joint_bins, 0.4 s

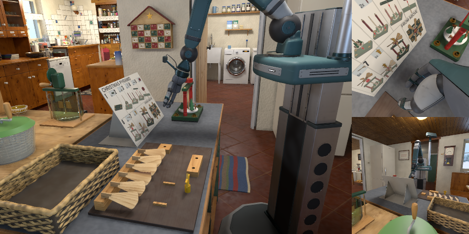R joints 17 39 125 -5 99, 528 -107 179, 53 46 -71, -13 -79 -60, 26, tips 16 26 125, 21 66 126, 4 67 125. Torso joints 800. Base. Camera 630 925 479, -13 -93 -34, -99 15 -3

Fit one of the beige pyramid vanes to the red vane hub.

92 151 103 141 194 45 128 132 127 128 124 127 128 126 128 128 128 128 128
